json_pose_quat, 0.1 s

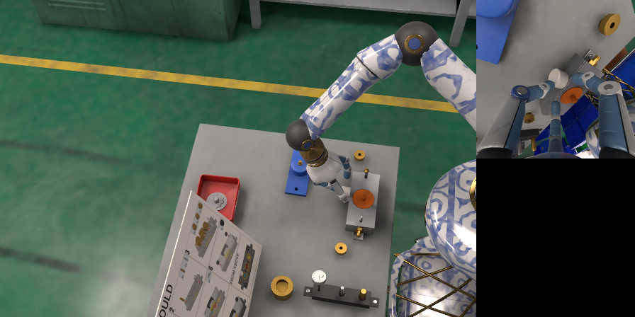R 447 -35 57, -38 -2 -92, -92 -5 38, 41, tips 0 -10 146, 32 19 147, -33 19 147. Base. Camera 417 793 1558, 17 -50 -85, -98 -19 -9
{"arm": {"position": [0.447, -0.035, 0.057], "rotation": [0.141, 0.711, -0.676, -0.133], "gripper": 0.041, "thumb": [0.000, -0.010, 0.146], "index": [0.032, 0.019, 0.147], "middle": [-0.033, 0.019, 0.147]}, "base": [0.000, 0.000, 0.000]}

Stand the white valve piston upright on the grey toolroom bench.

{"arm": {"position": [0.444, -0.036, 0.040], "rotation": [0.140, 0.705, -0.682, -0.134], "middle": [-0.032, 0.018, 0.147]}}
